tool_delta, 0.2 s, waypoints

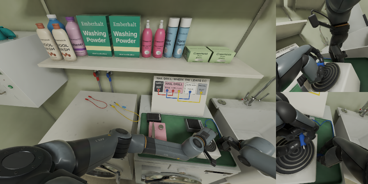R 485 675 246, -35 93 -13, 48 30 82, 0, tips 23 41 122, 25 65 124, 6 44 75, -13 40 67. L 428 617 281, 50 84 20, -63 51 -58, 0, tips 15 -35 106, 25 -56 110, 6 -45 64, -14 -43 56. Base. Camera 704, 0 66 75, 100 0 0

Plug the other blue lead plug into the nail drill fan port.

R505503504500501501500t508515494i499485495m500500499r500500499 L496502509502500500500t503497500i499507496m500500500r500500500 B500500500
